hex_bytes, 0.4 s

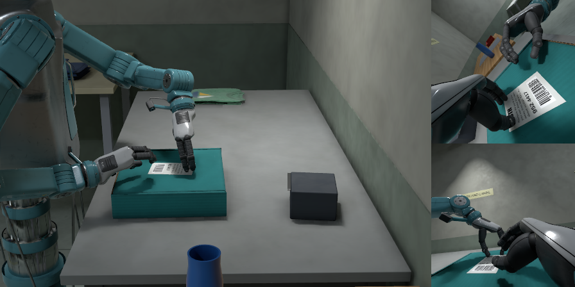R -186 570 1408, 54 36 76, 78 -57 -28, 23, tips 15 28 124, 21 66 125, 4 66 125. L -78 599 1456, 15 99 -4, -12 6 99, 36, tips 14 -22 124, 21 -72 125, 4 -73 125. Base. Camera 681, 0 35 94, 100 1 0

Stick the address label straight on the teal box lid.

851804882A236E8719CF37FF8238008007EA8028007DE7F980080080080080080098D800800800800800800800800800800800800
